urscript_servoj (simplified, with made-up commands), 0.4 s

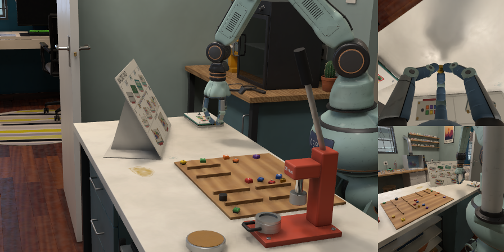R joints 34 30 115 9 29 -76, 351 -247 75, 0 1 -100, 83 56 1, 10, tips 0 -14 147, 11 6 147, -11 6 147. Torso joints 285. Base. Camera 1094 1587 590, -32 -91 -26, -95 32 2
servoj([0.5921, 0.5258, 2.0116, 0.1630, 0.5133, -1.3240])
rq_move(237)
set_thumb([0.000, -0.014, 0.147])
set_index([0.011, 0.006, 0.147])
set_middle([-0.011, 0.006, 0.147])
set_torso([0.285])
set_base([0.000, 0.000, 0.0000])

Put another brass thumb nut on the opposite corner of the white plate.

servoj([0.7716, 0.6618, 1.7388, 0.1324, 0.6594, -2.0236])
rq_move(255)
set_thumb([0.000, -0.004, 0.142])
set_index([0.001, 0.000, 0.141])
set_middle([0.000, -0.001, 0.141])
